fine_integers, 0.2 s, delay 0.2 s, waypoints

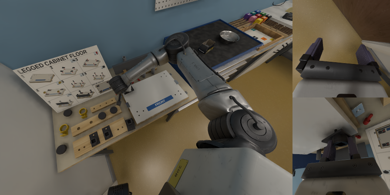R 541 -251 910, 29 -38 -88, 79 61 0, 36. L 78 362 393, -31 44 -84, 93 31 -19, 94. Base. Head -51 62. Camera 200 -50 1469, 30 -37 -88, -78 -63 0
54120,-25112,91038,11823,24039,-3020,3632,7788,36197,39286,-15696,-20628,-2203,9400,0,0,0,-8932,10808

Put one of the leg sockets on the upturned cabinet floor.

54120,-25112,90638,11838,24090,-3005,62,7848,36092,39328,-15582,-20707,-2246,9400,-28,21,-2,-8915,10808
